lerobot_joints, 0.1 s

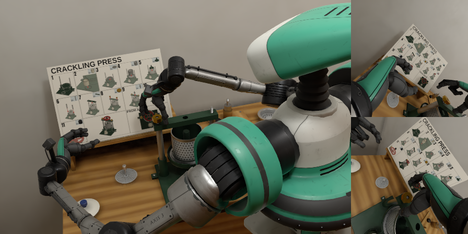R joints 69 1 -59 80 31 -88 45, 548 109 262, 0 -1 -100, 97 26 0, 84, tips 15 -3 125, 24 96 125, 6 96 126, -10 40 66, -21 39 60. L joints 26 46 -8 69 125 -53 3, 589 330 251, 16 -98 -14, -99 -17 0, 53, tips 14 -13 125, 23 -80 126, 6 -81 126, -10 -40 66, -21 -39 60. Torso joints 310. Base. Camera -428 589 977, 72 -41 -56, -54 -84 -7
{"right_j1.pos": 69.4, "right_j2.pos": 1.1, "right_j3.pos": -59.1, "right_j4.pos": 79.9, "right_j5.pos": 30.6, "right_j6.pos": -87.8, "right_j7.pos": 45.2, "right_grip.pos": 88, "right_thumb_x.pos": 15.4, "right_thumb_y.pos": -3.0, "right_thumb_z.pos": 124.5, "right_index_x.pos": 24.1, "right_index_y.pos": 96.4, "right_index_z.pos": 125.5, "right_middle_x.pos": 6.2, "right_middle_y.pos": 96.1, "right_middle_z.pos": 125.7, "right_ring_x.pos": -9.9, "right_ring_y.pos": 40.4, "right_ring_z.pos": 66.0, "right_little_x.pos": -21.0, "right_little_y.pos": 39.0, "right_little_z.pos": 59.6, "left_j1.pos": 25.9, "left_j2.pos": 45.9, "left_j3.pos": -7.7, "left_j4.pos": 69.1, "left_j5.pos": 125.5, "left_j6.pos": -53.5, "left_j7.pos": 2.6, "left_grip.pos": 55, "left_thumb_x.pos": 14.4, "left_thumb_y.pos": -12.8, "left_thumb_z.pos": 124.6, "left_index_x.pos": 23.5, "left_index_y.pos": -80.2, "left_index_z.pos": 125.9, "left_middle_x.pos": 6.4, "left_middle_y.pos": -80.6, "left_middle_z.pos": 125.7, "left_ring_x.pos": -9.8, "left_ring_y.pos": -40.4, "left_ring_z.pos": 66.2, "left_little_x.pos": -21.0, "left_little_y.pos": -38.7, "left_little_z.pos": 59.7, "t1.pos": 310.0, "forward.pos": 0.0, "left.pos": 0.0, "turn_left.pos": 0.0}

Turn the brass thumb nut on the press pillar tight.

{"right_j1.pos": 69.5, "right_j2.pos": 1.1, "right_j3.pos": -58.7, "right_j4.pos": 78.9, "right_j5.pos": 31.7, "right_j6.pos": -85.9, "right_j7.pos": 42.9, "right_grip.pos": 88, "right_thumb_x.pos": 15.4, "right_thumb_y.pos": -3.0, "right_thumb_z.pos": 124.6, "right_index_x.pos": 24.1, "right_index_y.pos": 96.6, "right_index_z.pos": 125.4, "right_middle_x.pos": 6.1, "right_middle_y.pos": 96.3, "right_middle_z.pos": 125.7, "right_ring_x.pos": -9.8, "right_ring_y.pos": 40.2, "right_ring_z.pos": 65.3, "right_little_x.pos": -20.7, "right_little_y.pos": 38.9, "right_little_z.pos": 59.6, "left_j1.pos": 25.9, "left_j2.pos": 45.9, "left_j3.pos": -7.7, "left_j4.pos": 69.1, "left_j5.pos": 125.5, "left_j6.pos": -53.5, "left_j7.pos": 2.6, "left_grip.pos": 55, "left_thumb_x.pos": 14.5, "left_thumb_y.pos": -12.9, "left_thumb_z.pos": 124.6, "left_index_x.pos": 23.5, "left_index_y.pos": -80.4, "left_index_z.pos": 125.9, "left_middle_x.pos": 6.4, "left_middle_y.pos": -80.6, "left_middle_z.pos": 125.7, "left_ring_x.pos": -9.9, "left_ring_y.pos": -40.6, "left_ring_z.pos": 65.8, "left_little_x.pos": -20.7, "left_little_y.pos": -38.6, "left_little_z.pos": 59.7, "t1.pos": 310.0, "forward.pos": 0.0, "left.pos": 0.0, "turn_left.pos": 0.0}
